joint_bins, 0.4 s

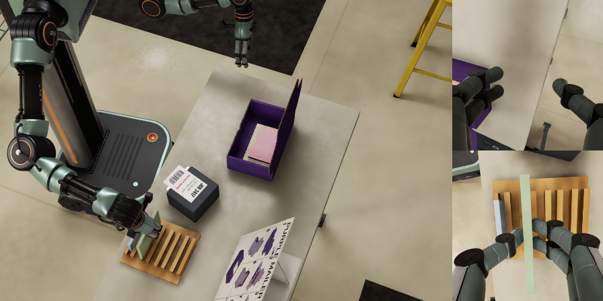R joints 13 60 73 72 -96 -6, 444 -570 123, 3 23 -97, 99 -14 0, 4, tips 0 -10 145, 12 10 146, -12 10 146. L joints 28 -8 87 11 -107 -84, 570 108 108, 10 -32 -94, 4 95 -31, 56, tips 0 37 146, 12 -35 147, -12 -35 147. Torso joints 763. Base. Camera 886 -1204 1767, -15 49 -86, 97 24 -3

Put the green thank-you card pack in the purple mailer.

127 145 160 149 123 157 1 128 128 128 128 128 128 128 128 128 128 128 128 128 128 128 112 128 128 128 128 128 128 128 128 128 128 128 128 128
